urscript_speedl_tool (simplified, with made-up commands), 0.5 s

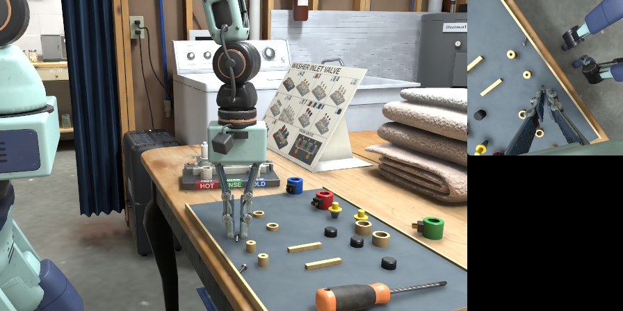R 5 323 756, 0 100 0, -100 0 2, 8. Camera 1112, 0 25 97, 100 0 0

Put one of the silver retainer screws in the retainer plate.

speedl(in_tool([-0.031, 0.007, -0.117, -0.03, -0.27, -0.03]), a=5)
rq_move(242)
